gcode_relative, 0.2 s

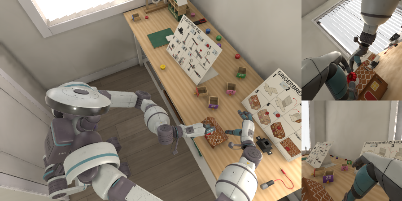R 883 -255 854, 8 68 -73, 82 37 43, 114, tips 22 -9 153, 30 125 155, 6 125 154. L 717 -235 873, 75 -1 -66, -62 33 -71, 19, tips 24 -31 133, 26 -83 136, 9 -56 79. Base. Camera 330 -528 1915, 15 50 -85, 90 -42 -9

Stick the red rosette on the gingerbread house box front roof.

T1 G91 G1 X-2.9 Y1.8 Z-8.5 A0.0 B0.0 C0.0 S114.1
T2 G91 G1 X4.4 Y-0.9 Z-5.3 A0.0 B0.0 C0.0 S3.1
